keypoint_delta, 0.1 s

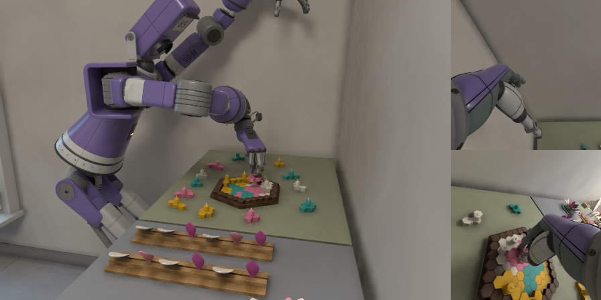R 103 377 1087, 0 100 0, 41 -1 -91, 7, tips 15 36 124, 24 57 126, 6 59 125, -10 41 59. L 248 -149 1391, 20 95 -23, -97 18 -14, 96, tips 15 12 123, 21 -106 124, 4 -106 125, -13 -107 122. Base. Camera 1251, 0 27 96, 100 -1 0

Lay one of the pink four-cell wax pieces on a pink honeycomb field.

R500506500503500493497500507t501507498i500497499m500497499r500500500 L500500500
